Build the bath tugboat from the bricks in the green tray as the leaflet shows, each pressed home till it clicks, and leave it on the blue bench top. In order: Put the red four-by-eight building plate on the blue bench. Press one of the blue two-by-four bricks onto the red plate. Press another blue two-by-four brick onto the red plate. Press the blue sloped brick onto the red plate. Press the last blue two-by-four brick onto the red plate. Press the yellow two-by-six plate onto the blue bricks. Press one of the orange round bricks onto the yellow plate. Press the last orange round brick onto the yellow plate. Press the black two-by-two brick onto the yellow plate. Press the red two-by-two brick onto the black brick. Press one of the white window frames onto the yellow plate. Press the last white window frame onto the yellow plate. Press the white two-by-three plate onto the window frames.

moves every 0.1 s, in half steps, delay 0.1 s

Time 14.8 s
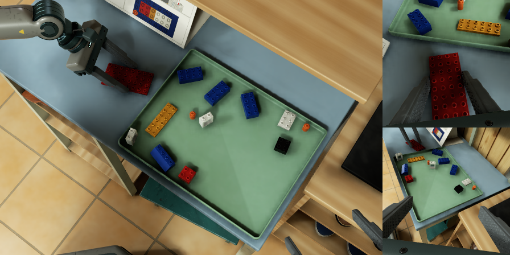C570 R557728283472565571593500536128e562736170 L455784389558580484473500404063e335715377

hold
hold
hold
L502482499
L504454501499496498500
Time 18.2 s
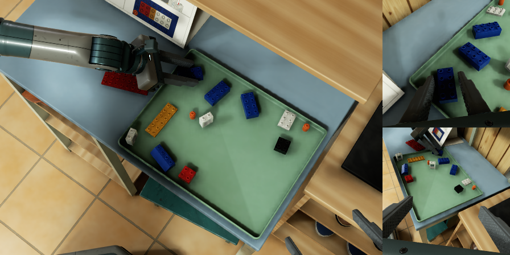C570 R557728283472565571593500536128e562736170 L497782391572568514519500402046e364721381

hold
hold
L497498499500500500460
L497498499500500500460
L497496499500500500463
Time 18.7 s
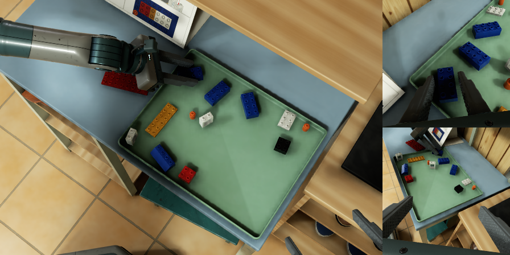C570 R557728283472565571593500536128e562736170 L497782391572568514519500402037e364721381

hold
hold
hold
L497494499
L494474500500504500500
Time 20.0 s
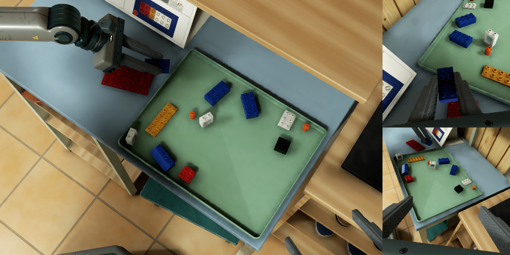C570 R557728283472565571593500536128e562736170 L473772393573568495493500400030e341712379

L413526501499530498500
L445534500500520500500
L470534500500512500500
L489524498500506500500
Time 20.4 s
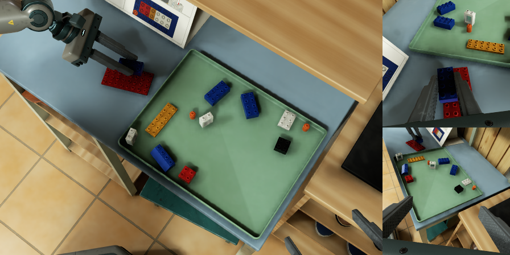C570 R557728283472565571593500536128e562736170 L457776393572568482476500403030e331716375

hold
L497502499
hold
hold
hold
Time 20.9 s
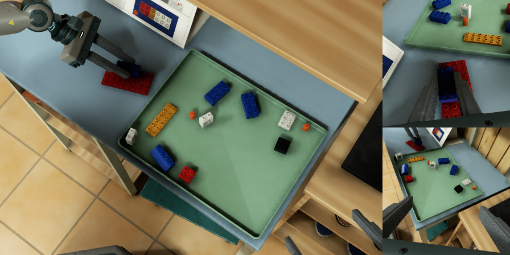C570 R557728283472565571593500536128e562736170 L456779393571568480473500404030e330717374

L499500498
L499502498
L499504498
L499504498
L499506498
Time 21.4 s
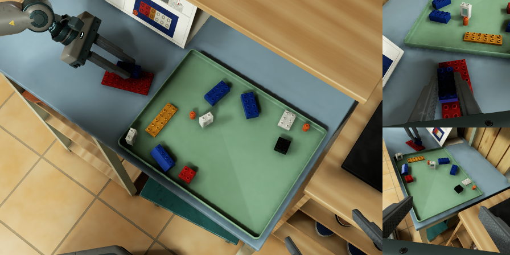C570 R557728283472565571593500536128e562736170 L456780393571568480473500404030e330718374

L499506498
hold
L497502499
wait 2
L497508499501500502500
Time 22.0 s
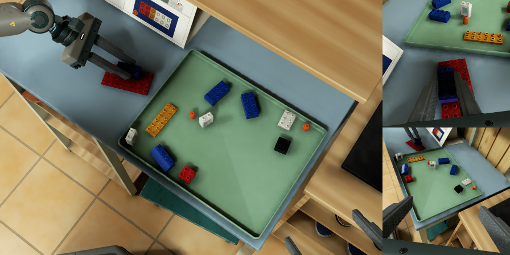C570 R557728283472565571593500536128e562736170 L456780393571567480473500404030e331718374

L497514499e508496504
L497520499e510498505
L497528499501500504500e512504504
L497534499
L497538499
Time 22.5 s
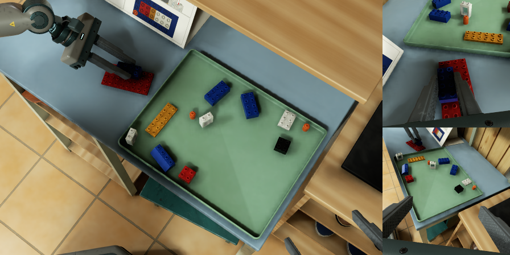C570 R557728283472565571593500536128e562736170 L456780393571567481474501404030e331717375

L497538499500500506500
hold
L497528499
L497520499499500504500
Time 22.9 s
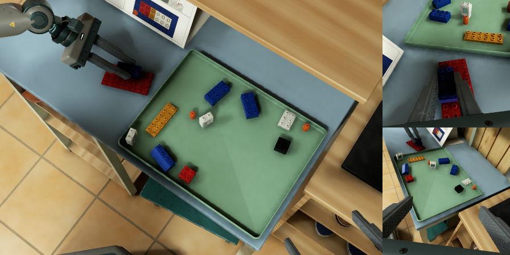C570 R557728283472565571593500536128e562736170 L456780393572567481473501404030e331718375

L497512499
L497506499
R497496499 L497504499501500502500
hold
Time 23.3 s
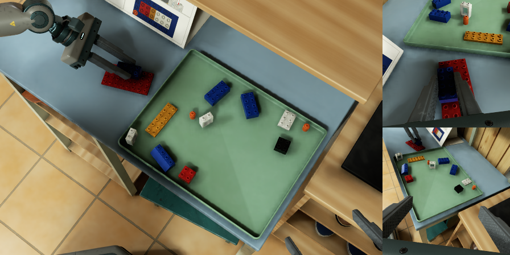C570 R557728283472565571593500536128e562736170 L456780393571567480473500404030e331718375

hold
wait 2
L497498499
L497494499
L499492498
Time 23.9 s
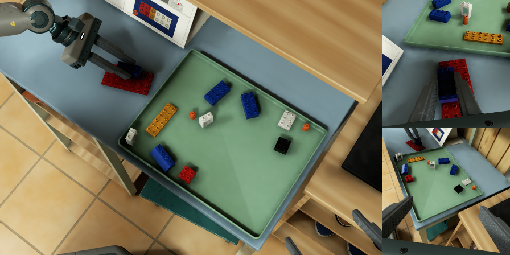C570 R557728283472565571593500536128e562736170 L456780393571567481473500404030e331717375

hold
L499496496
L499502496
L499504498
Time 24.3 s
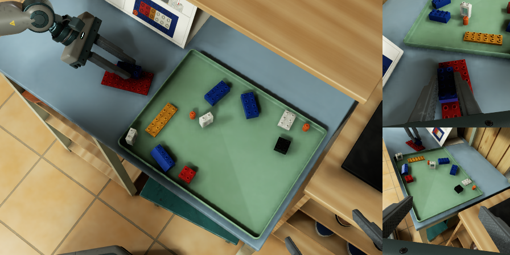C570 R557728283472565571593500536128e562736170 L456780393571568481473500404030e331717375

L500506500
L500504500
hold
hold
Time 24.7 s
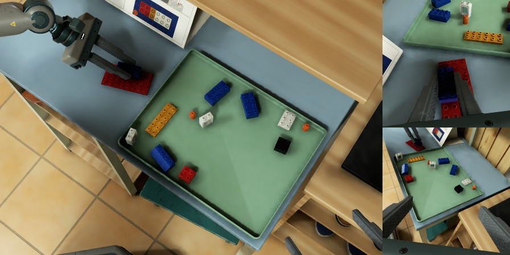C570 R557728283472565571593500536128e562736170 L456781393571568481473500404030e331717375

L497506499
L497514499
L497520499
L497526499501500502500
L499532498501500504500
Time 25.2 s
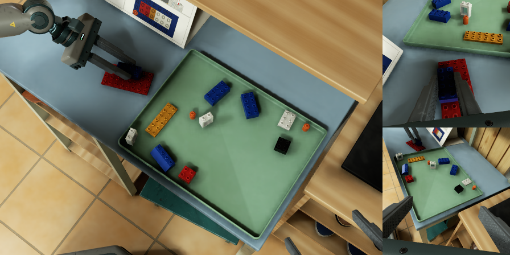C570 R557727283472565571593500536128e562736170 L456781393572567481473500404030e331718375

L499536498500500506500
hold
hold
L497522499
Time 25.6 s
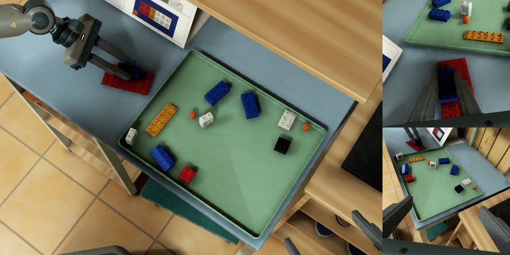C570 R557727283472565571593500536128e562736170 L456781393572567481473500404030e331718375

L497512499501500504500
L497504499
L497500499501500502500
L497498499
hold
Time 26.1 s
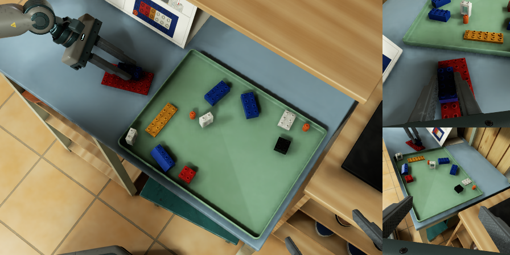C570 R557728283472565571593500536128e562736170 L456781393572567480473500404030e331718374

hold
hold
hold
hold
L499498498500500500540
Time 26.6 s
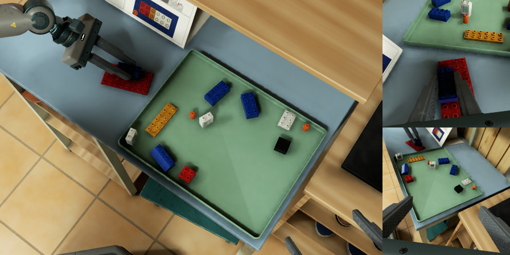C570 R557728283472565571593500536128e562736170 L456781393571568481473500404030e331718375

L499498498500500500540
L499498498500500500539
hold
hold
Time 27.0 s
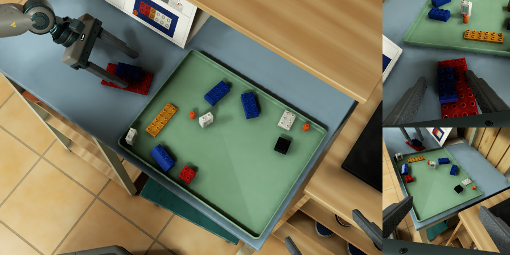C570 R557728283472565571593500536128e562736170 L456781393571568481473500404078e331718375

hold
L499482498
L499454498
L519434493500496500500
L552430484500488500500e531464516
L585446472500484500500e553466524
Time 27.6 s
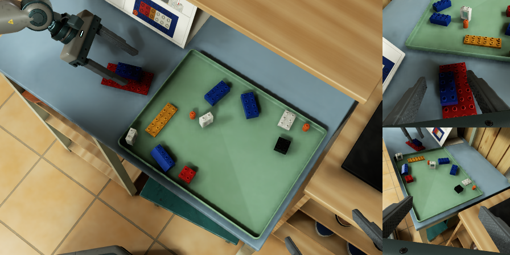C570 R557728283472565571593500536128e562736170 L457776393571568481474500403078e330716375

L611464465499480498500
L620482462499480498500
L624490460499478498500
L624494460501478497500
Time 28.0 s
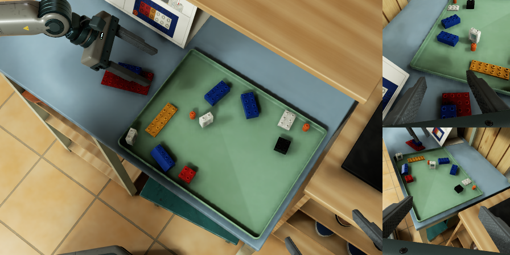C570 R557728283472565571593500536128e562736170 L474769388573567488484500401078e342711379

L624494460501478497500
L623496458501478497500
L624496460499478498500e628508508
L624496460499478498500
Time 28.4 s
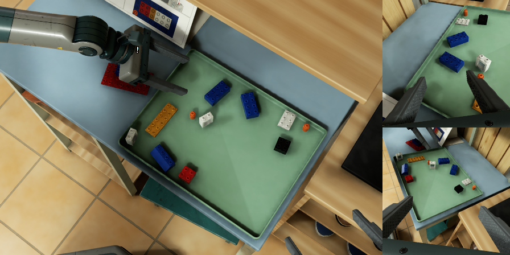C570 R557728283472565571593500536128e562736170 L495768382574567498497500400078e361710383

L625496462501478497500
L622498461501478497500
L616500463501480497500e626532479
L604510465499480498500e616532474
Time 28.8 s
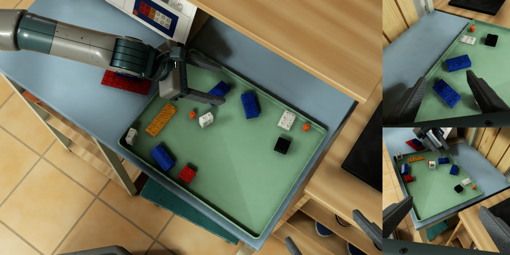C570 R557728283472565571593500536128e562736170 L517768375574567507509500400078e382713382

L588518473501482497500e598534472
L563530480501486497500e574538474
L536534489501490497500
L515530495
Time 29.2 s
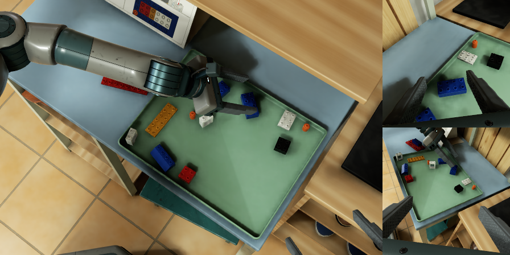C570 R558728283472565571593500536128e562736169 L533771370574566514519500402078e400718378

hold
hold
hold
hold
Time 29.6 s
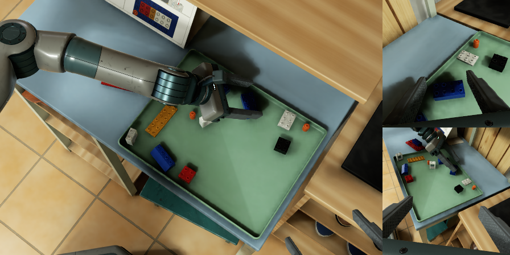C570 R557728283472565571593500536128e562736169 L535775370574565516521500402078e402722376

L497516499
L497530499
L496538499
L496532499
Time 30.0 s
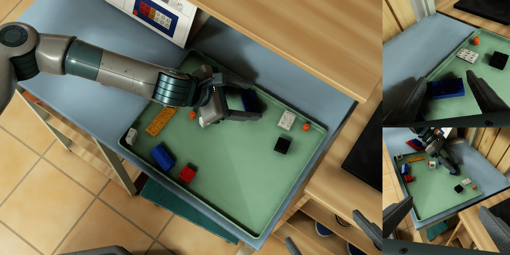C570 R557728283472565571593500536128e562736169 L535778369574565516521500402078e402724376

L497520499500500500500
hold
hold
L497498499
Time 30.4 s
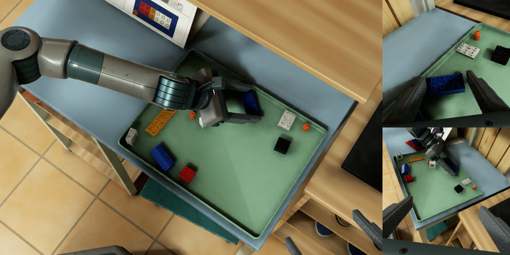C570 R557728283472565571593500536128e562736169 L535782369574566516521500402078e402727375

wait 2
L497498499500500500460
L497498499500500500460
L497498499500500500460
L497498499500500500490
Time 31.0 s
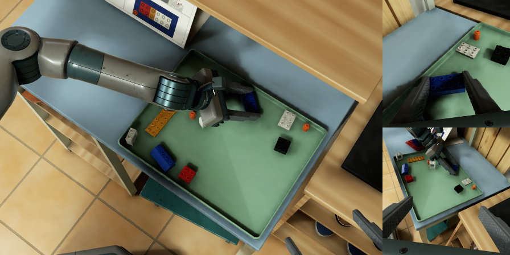C570 R557728283472565571593500536128e562736169 L535782369574566516521500402062e403727375

L497498499500500500490
L497498499500500500490
L496484501500498500500
L496458501500494500500e504476505
L479432507500484500500e497466510
L450418514500470500500e478468514
L414426522500460500500e459478517
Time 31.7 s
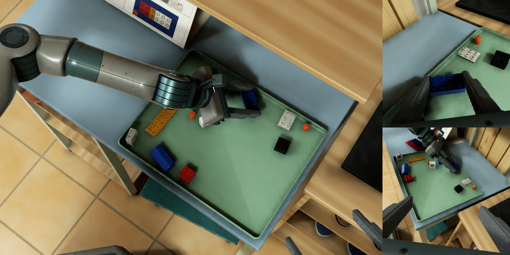C570 R557728283472565571593500536128e562736170 L535777370573566519525500403062e402724376

L385446530500454500500e443490518
L367472532500452500500e433504515
L359490533500450500500e430514512
L357498534500450500500e433516509
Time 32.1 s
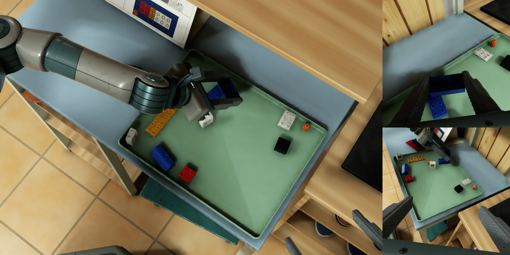C570 R557728283472565571593500536128e562736170 L518767374566566536547500412062e393721379

L354502533500450500500e436516506
L355504533501450502500e438514505
L352504531501450502500e439514502
L352504531501450502500e441512502
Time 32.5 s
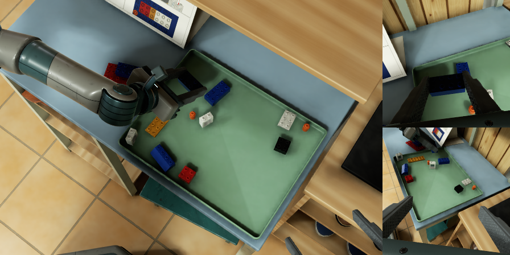C570 R557728283472565571593500536128e562736170 L494767379554565553570499429062e381724381

L352504531501450502500e441514500
L356510530501450502500e442514499
L359516529501452502500e446510498
L379530524501458502500e460498500
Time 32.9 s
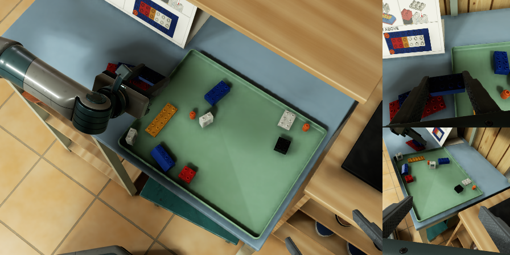C570 R557728283472565571593500536128e562736170 L470768384537566566587500451062e370726381

L410546517501466502500e477498500
L444554509501476502500e496494501
L472550504e504498501
L488536502500494500500e506498500
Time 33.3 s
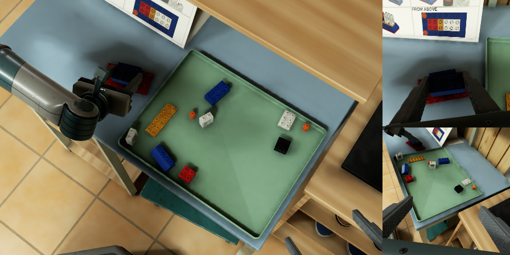C570 R557728283472565571593500536128e562736170 L454774388522565572596500470062e365726380

L496520499e504498501
Le503496501
hold
L497498499
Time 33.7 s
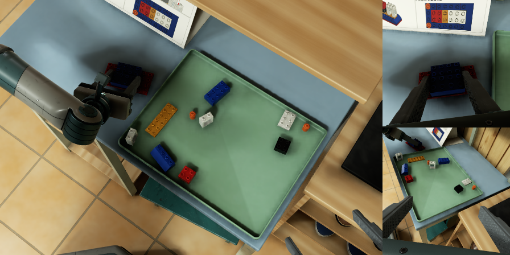C570 R557728283472565571593500536128e562736170 L452779388520565573596500473062e366725381

hold
hold
L498502501
L501504502
L501506502
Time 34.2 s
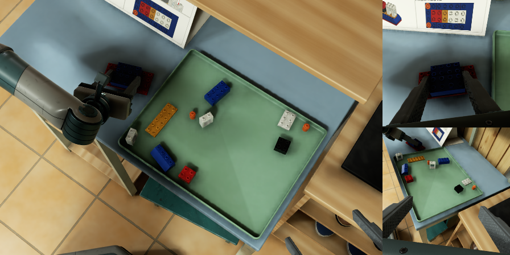C570 R557728283472565571593500536128e562736170 L452779388520565573596500473062e366725381

L500504500
L497506499
L497506499
hold
